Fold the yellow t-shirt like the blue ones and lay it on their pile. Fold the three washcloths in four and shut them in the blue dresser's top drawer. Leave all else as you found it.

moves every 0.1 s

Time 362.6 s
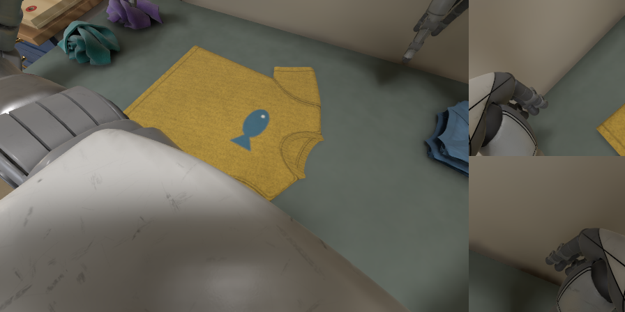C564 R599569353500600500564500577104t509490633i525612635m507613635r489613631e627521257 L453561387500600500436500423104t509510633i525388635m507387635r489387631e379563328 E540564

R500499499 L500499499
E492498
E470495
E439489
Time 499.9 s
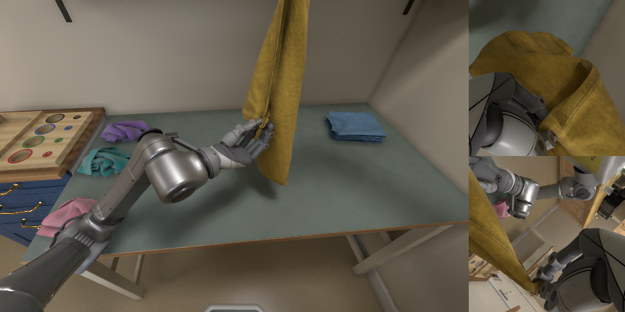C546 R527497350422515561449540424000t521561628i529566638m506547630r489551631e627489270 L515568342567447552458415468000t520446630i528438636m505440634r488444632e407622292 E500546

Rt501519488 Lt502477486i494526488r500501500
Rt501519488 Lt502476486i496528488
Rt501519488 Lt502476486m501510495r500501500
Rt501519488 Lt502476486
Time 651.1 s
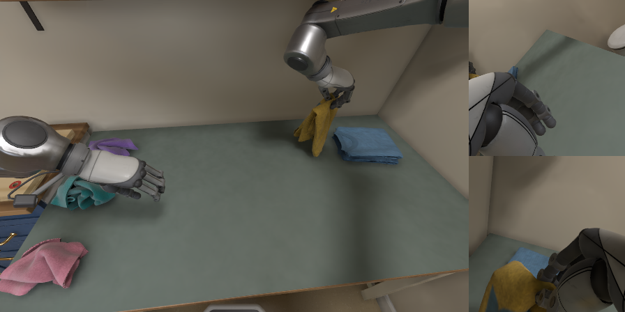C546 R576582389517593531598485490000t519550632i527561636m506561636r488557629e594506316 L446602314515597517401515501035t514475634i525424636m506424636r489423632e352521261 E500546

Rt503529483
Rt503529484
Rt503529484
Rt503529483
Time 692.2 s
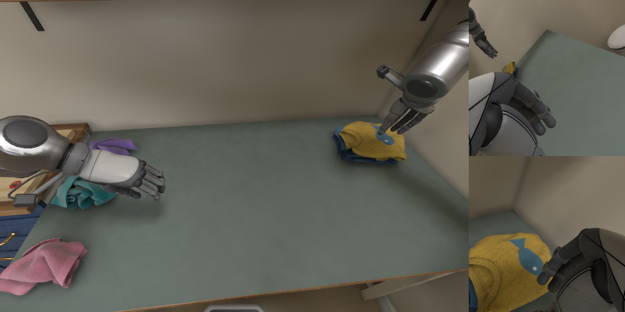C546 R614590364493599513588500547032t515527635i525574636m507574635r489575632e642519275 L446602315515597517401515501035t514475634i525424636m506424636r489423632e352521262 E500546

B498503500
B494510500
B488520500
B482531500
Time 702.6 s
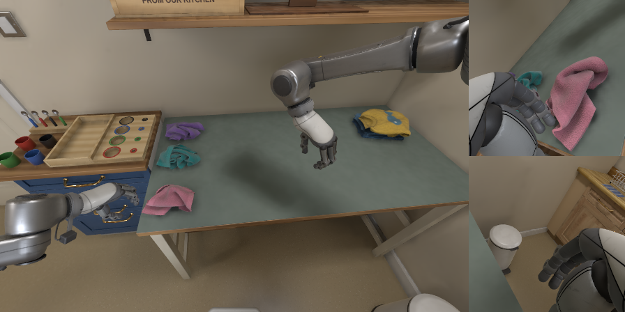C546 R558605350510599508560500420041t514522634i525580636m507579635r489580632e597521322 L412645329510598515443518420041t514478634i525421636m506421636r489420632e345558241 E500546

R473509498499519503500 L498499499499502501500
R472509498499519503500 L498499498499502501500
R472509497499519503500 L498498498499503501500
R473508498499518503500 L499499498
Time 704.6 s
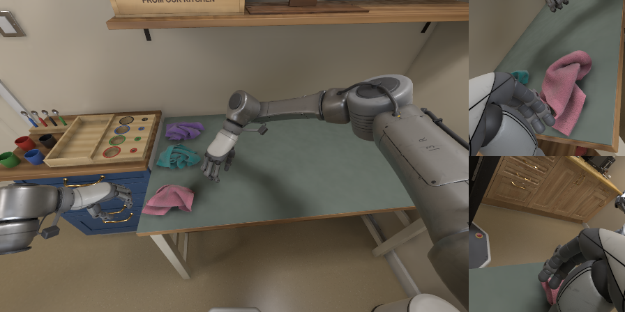C546 R487630354493600497434493425041t514522634i525580636m507579635r489580632e572554332 L407644327507599508431511429041t514478634i525421636m506421636r489420632e346544249 E500546

R458519506502516504500 L499499497499502501500
R457519506502516503500 L499499497
R459518506502515503500 L499500497500501500500
R474511503501509503500 L499500497500501500500
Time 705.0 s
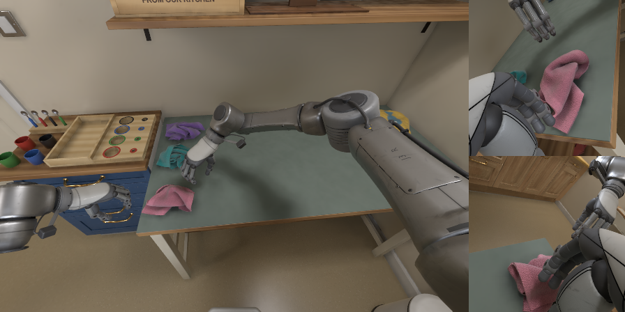C546 R469639357489599500419491442041t514522634i525580636m507579635r489580632e561563332 L406644326507600507429510430041t514478634i525421636m506421636r489420632e346542249 E500546

R491503500501504502500
hold
R503499499
hold
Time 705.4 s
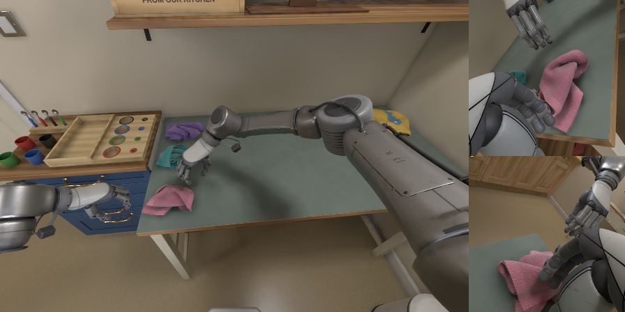C546 R466640358488599501417490445041t514522634i525580636m507579635r489580632e560564332 L406644326507600507429510431041t514478634i525421636m506421636r489420632e346542250 E500546

hold
R501499499
L502500498
hold
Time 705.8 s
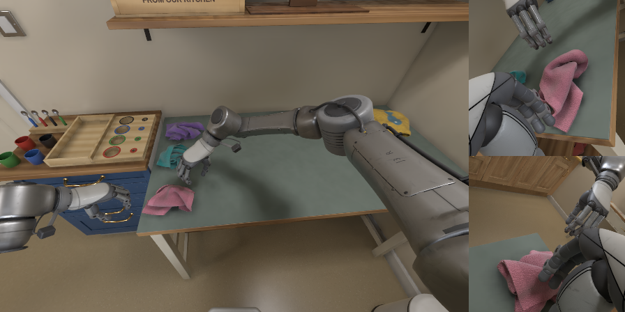C546 R466640358488599501417490445041t514522634i525580636m507579635r489580632e561564332 L406644326507600507429510431041t514478634i525421636m506421636r489420632e347542250 E500546

hold
hold
R490502495499499500500
R480506491498498500500
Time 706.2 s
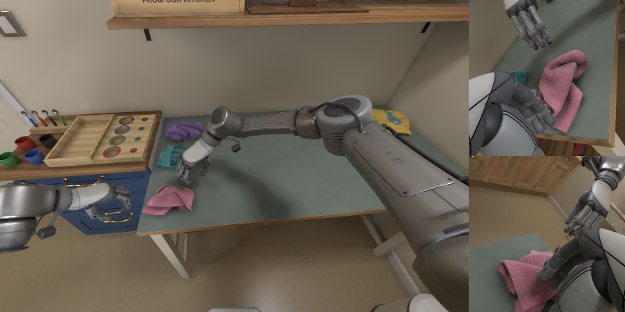C546 R465640357487599500417490445041t514522634i525580636m507579635r489580632e559565332 L406644326507600507429510431041t514478634i525421636m506421636r489420632e346542250 E500546

R477509489497498500500
R480510491497498500500
R483512492497498500500
R487514493497498500500
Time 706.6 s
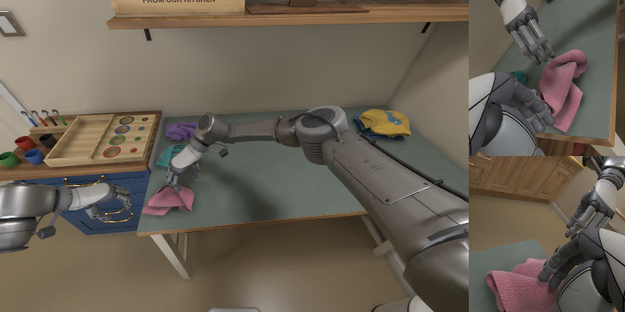C546 R456645353488599495419487443041t514522634i525580636m507579635r489580632e549570330 L406645326507600507429510431041t514478634i525421636m506421636r489420632e347542250 E500546

R490515495498498500500
R493516496498499500500
R496519496
R498520497
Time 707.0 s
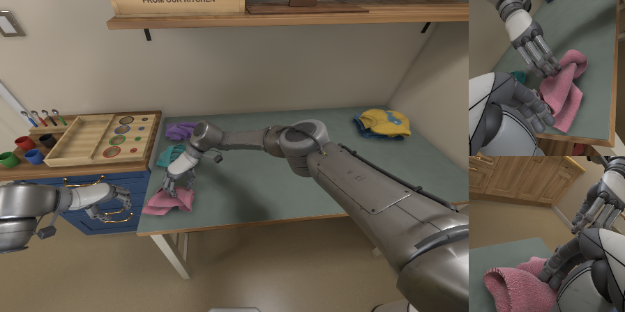C546 R452652352488599491420485442041t514522634i525580636m507579635r489580632e541577327 L406645326507600507429510431041t514478634i525421636m506421636r489420632e347542250 E500546

R500513498
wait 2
Rm499501501r500501499
Ri499500500
Rm500502501
hold
R501501499m500502500
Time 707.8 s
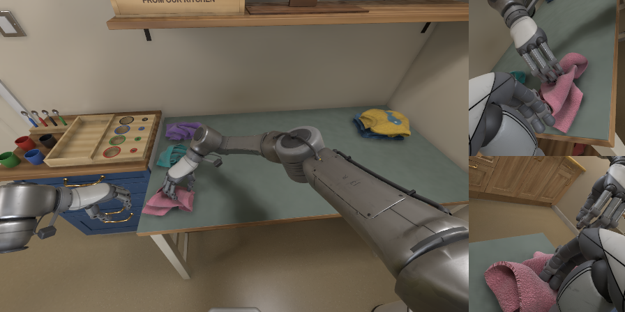C546 R452656352488599491420485442041t514522634i524579636m506579635r489581631e540580326 L406645326507600507429510431041t514478634i525421636m506421636r489420632e347542250 E500546

hold
R501500498
Ri500501500r500500501
hold
Rt500502500i500499500r500497500
R502501499t501508498i500496499m500499500r500494500
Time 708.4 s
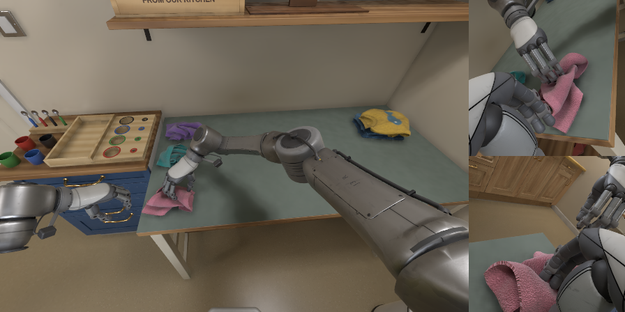C546 R451656352488599491420485442041t514522634i524580635m506580635r489580631e540580326 L406645326507600507429510431041t514478634i525421636m506421636r489420632e347542250 E500546

R502501500t502519496i500490498m500496499
R503500500t503530491i499483496m500492498r500496500
R504500500t503532487i498480494m500490497r500497500
R504501501t502524490i498483495m500490498r500495500
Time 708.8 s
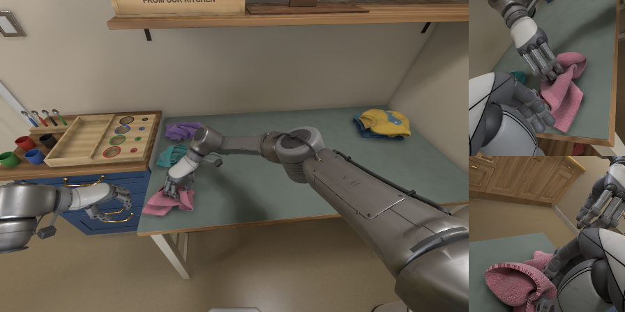C546 R452656352488599491420485442012t518544630i524570634m506575634r488575631e540580326 L406645326507600507429510431041t514478634i525421636m506421636r489420632e347542250 E500546

Rt501518492i499484495m500491498r500495500
R503501500t500516493r500495500
R504501501t501518492i498482495m500490498r500495500
Rt500515493i498484495m500491498
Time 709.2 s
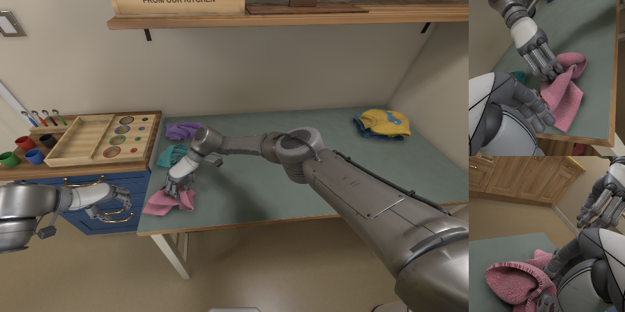C546 R452656352488599491420485442007t519548629i525569634m506571634r488570632e540580326 L406645326507600507429510431041t514478634i525421636m506421636r489420632e347542250 E500546

R504501501t501520491i498481494m500490498r500496499
R505501501t501518491m500490497r500496499
Rt502521489i498480493m500489496
R504501501t502522489i498479493m500488496r500497500
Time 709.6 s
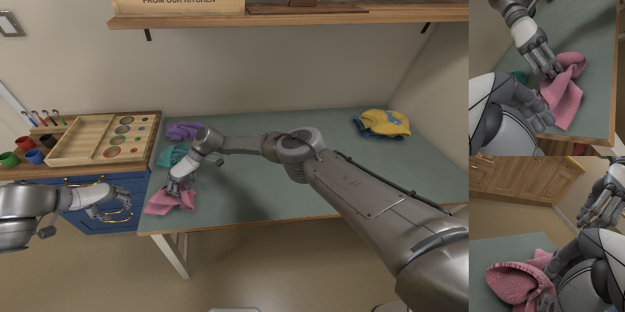C546 R453656353488599491420485442006t518548630i525569635m507571635r488566631e540580326 L406645326507600507429510431041t514478634i525421636m506421636r489420632e347542250 E500546

R504502501t502523488
Rt502523488i497479492m499488496
R504501500t502524488i497478492m499487496r500498500
R504501501t502524488
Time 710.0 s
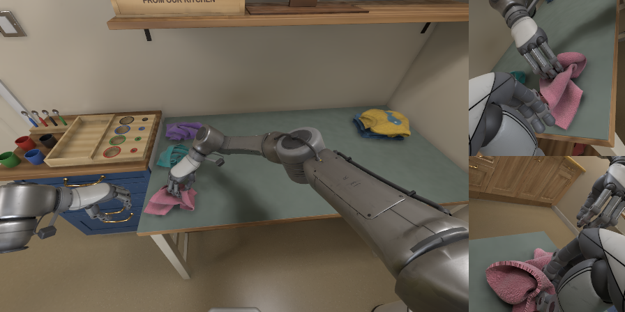C546 R453656353488599491420485442005t519548630i525568635m506570635r488564631e541580326 L406645326507600507429510431041t514478634i525421636m506421636r489420632e347542250 E500546

R504501501t502524487i497477491 L501499499
R504502500t502525487m500487495r500498500
Rt502525487i496476491
R503501500t502525487
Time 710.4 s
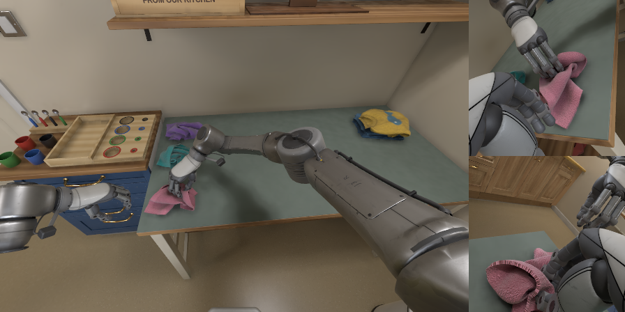C546 R454656353487599491420485442004t519548631i526568636m506569635r488562631e541580326 L406644326507600507429510431041t514478634i525421636m506421636r489420632e347542250 E500546

Rt502525486m500486495
Rt502525486r500499500
Rt502526486
Rt503526486i496476490
Rt503526486
Rt503526486i495476490m499486495
Rt503526486r500499500
Rt503526486
R503501500t503526486i496476490
R504496501501501500500t503526486
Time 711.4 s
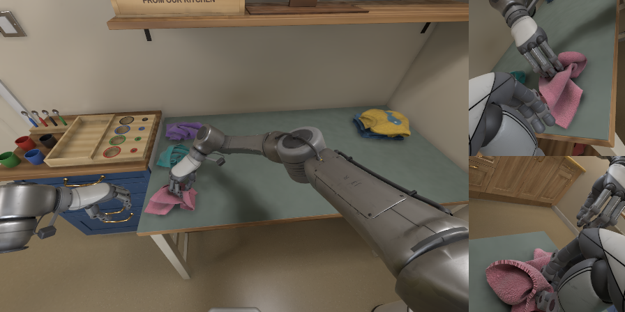C546 R454656353488599491420485442002t519549631i526567636m506567635r488560631e541580326 L406644326507600507429510431041t514478634i525421636m506421636r489420632e347542250 E500546

R505489503502503500500t503526486
R506485504502504501500t503526485m499487495r500499500
R507484504502504501500t503527485
R507484504502504501500t503527485
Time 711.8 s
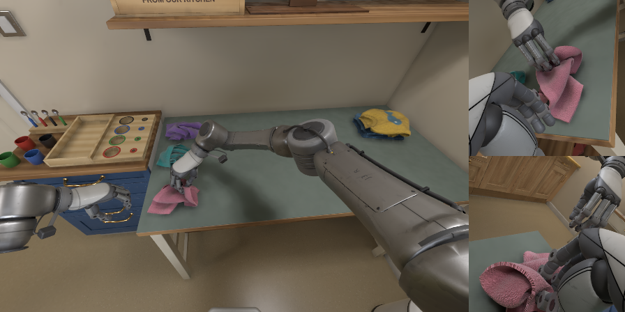C546 R456651355486599495417486445000t519549631i529565636m506564635r488559631e547576329 L406644326507600507429510431041t514478634i525421636m506421636r489420632e347542250 E500546

R507485504503505502500t503527485i493477490
R508486506504506502500t503527485r500499500
R509487508503507502500t503527485
R510487509503507502500t503527485
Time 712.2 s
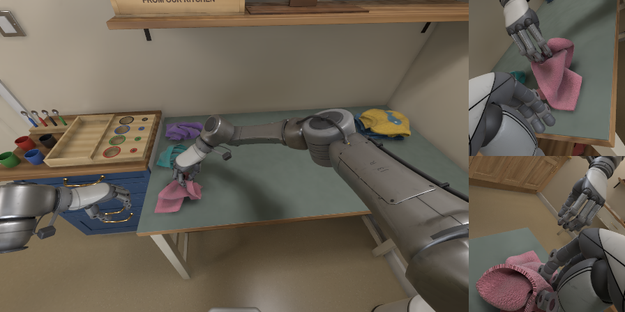C546 R458645359484599501413486452000t519549631i529565636m505563635r488559631e555571331 L406644326507600507429510431041t514478634i525421636m506421636r489420632e347542250 E500546

R510489508503506502500t503527485i493476490
R507493505502503502500t503527485
R503497501501501501500t503527485m501489495
Rt503528485r500499500
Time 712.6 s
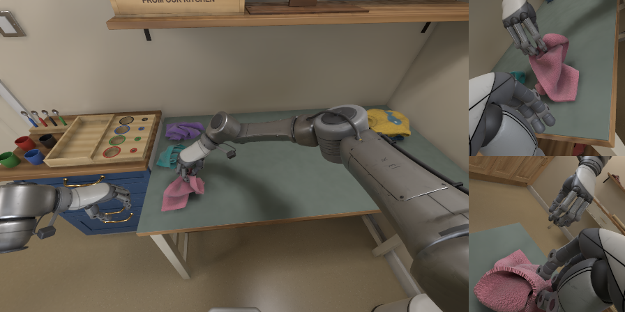C546 R461643361482598505411485457000t519549631i530564636m506563635r488558631e560569331 L406644326507600507429510431041t514478634i525421636m506421636r489420632e346542250 E500546

Rt503528485m500489495
Rt503528485
Rt503528485m499488495
Rt503528484
Rt503528484i491476490
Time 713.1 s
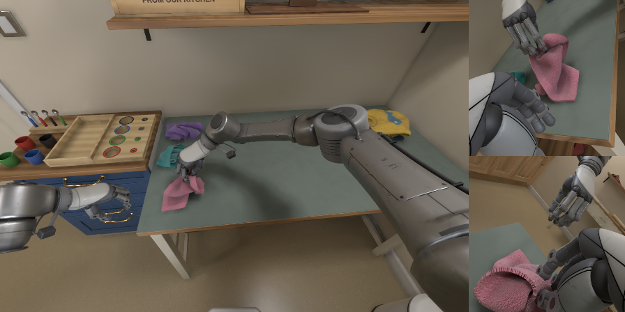C546 R461643361482598505411486457000t519550631i530565636m506563635r488557631e560569331 L406644326507600507429510431041t514478634i525421636m506421636r489420632e347542250 E500546

Rt503528484r500499500 L503500499t500499500i500501500m500501500r500501500
Rt503528484 L515500503
Rt503528484i498475489 L528500507499499501500
Rt503529484 L533501510499498502500
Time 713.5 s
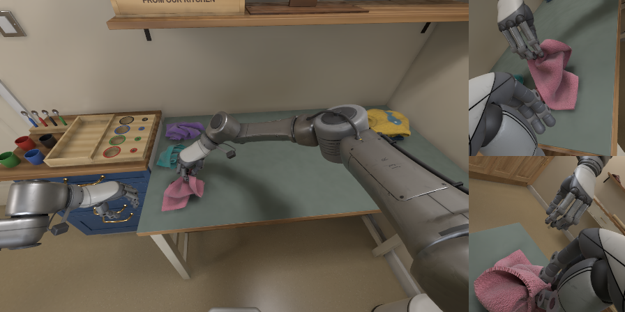C546 R461643361482598505411486457000t519550631i531562635m505562635r488557631e560569331 L414645329506600506429508430039t514477634i525422636m506422636r489421632e347545253 E500546

Rt503529484 L532502510499498502500
Rt503529484i488481492m500489495r500499500 L530504509499499501500
Rt503529484 L528504510499499501500
Rt503529484i490479491 L525506510
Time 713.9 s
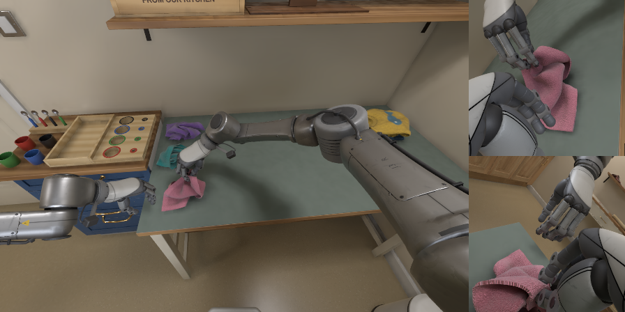C546 R461643361482598505411486457000t519550631i525564636m505562635r488556631e560569331 L426647333504600504430506428039t514477634i525422636m506422636r489421632e349553262 E500546

Rt503529484i495476489 L524507511499499501500
Rt503529484 L522508511499498501500
Rt503529483m501488494 L520508511
Rt503529484 L517509510500499501500
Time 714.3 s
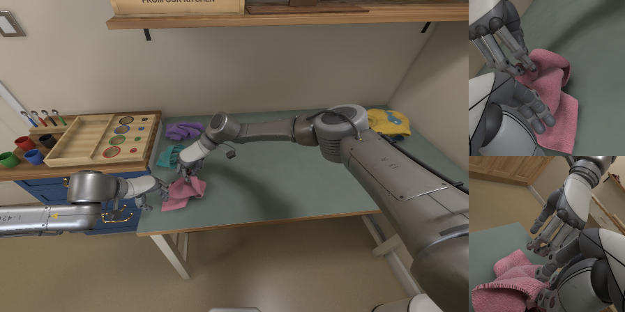C546 R460643361482598505411486457000t519550631i531562636m506562635r488556631e560569331 L434651338503600503432504427039t514477634i525422636m506422636r489421632e352561271 E500546

Rt503529484 L515512510
Rt503529484 L513517511
Rt503529484 L511520510e511519516
Rt503529484 L507514506e507510511
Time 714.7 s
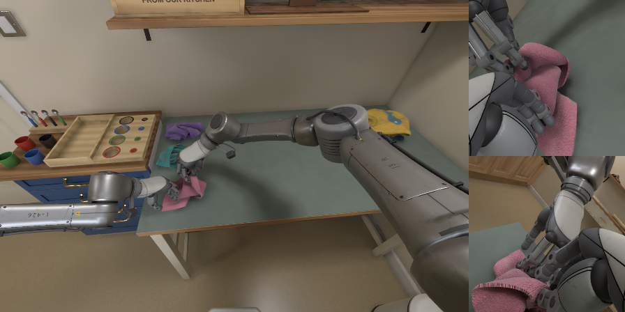C546 R460643361482598505411486457000t519550631i531562636m507562635r488556631e560569331 L439659343502600502432503427039t514477634i525422636m506422636r489421632e356569277 E500546

Rt503529484 Le504505505
Rt503529484
Rt503529484r500499500
Rt503529484
Rt503529483i490477490m499487494
